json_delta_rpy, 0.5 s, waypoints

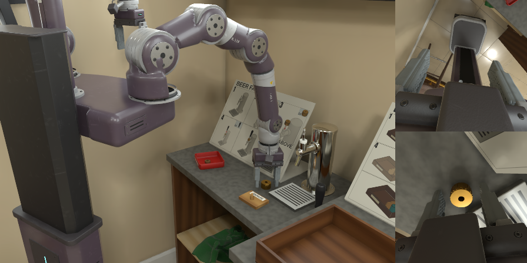R 424 -350 20, 0 0 -100, 58 -81 0, 56. L 321 121 461, 0 0 -100, 0 -100 0, 94. Base. Camera -603 -763 674, 76 51 -39, 55 -83 -2

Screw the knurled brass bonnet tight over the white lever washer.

{"right": {"position": {"x": 0.1, "y": -0.2, "z": -0.8}, "rotation": {"roll": 0.0, "pitch": -0.1, "yaw": 0.0}, "grip": 0.18}, "left": {"position": {"x": -0.2, "y": 0.3, "z": 0.0}}}
